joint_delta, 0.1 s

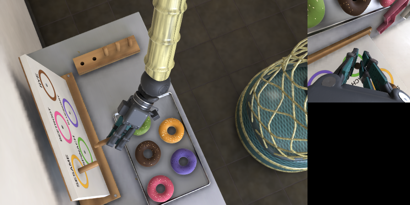R joints 115 12 24 101 -19 31 -146, 883 -6 124, 71 46 -54, 9 69 71, 14. Torso joints 771. Camera 843 234 1428, -8 -24 -97, -95 32 0

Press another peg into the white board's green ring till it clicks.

R493493499476482487499486
